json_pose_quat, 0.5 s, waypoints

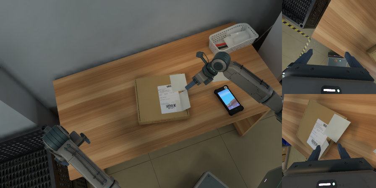R 573 -364 871, 36 38 -85, -2 -91 -41, 57. L 724 239 955, 0 0 -100, 0 -100 0, 110. Camera 312 163 1904, 36 -28 -89, -74 -67 -9
{"right": {"position": [0.573, -0.364, 0.871], "rotation": [0.205, -0.962, 0.049, -0.176], "gripper": 0.057}, "left": {"position": [0.724, 0.239, 0.955], "rotation": [0.001, -1.000, 0.000, 0.001], "gripper": 0.110}}

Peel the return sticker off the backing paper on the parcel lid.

{"right": {"position": [0.532, -0.328, 0.861], "rotation": [0.336, -0.873, 0.328, -0.132], "gripper": 0.066}, "left": {"position": [0.725, 0.239, 0.955]}}
